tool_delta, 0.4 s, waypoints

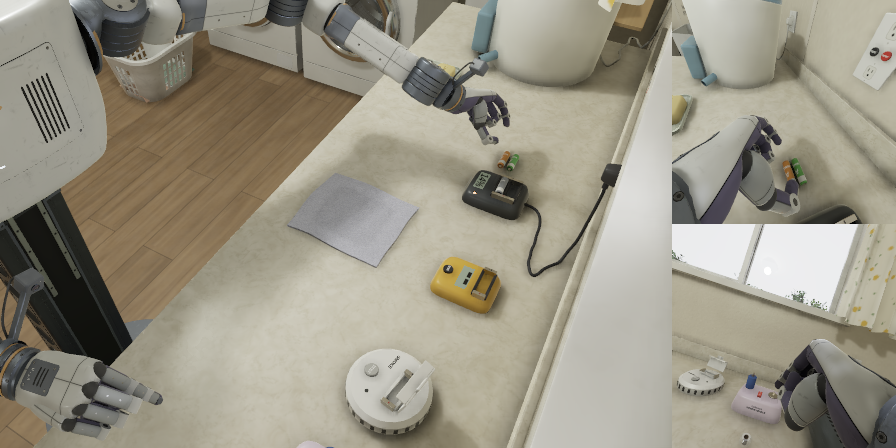R -217 629 306, 76 65 0, 58 -69 -43, 0, tips 21 44 80, 17 48 125, 6 44 75, -10 40 66, -23 38 60. L 351 732 948, 58 72 -37, -52 -2 -85, 36, tips 15 -12 113, 15 -82 114, 6 -44 74, -10 -40 66, -22 -39 59. Base. Camera 803, 0 73 68, 100 0 0

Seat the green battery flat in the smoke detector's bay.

R500500500t500499501i500500500m500500500r500500501l500500500 L492498566503463499501t501500500i500500500m500500500r500500499l500500500 B500500500
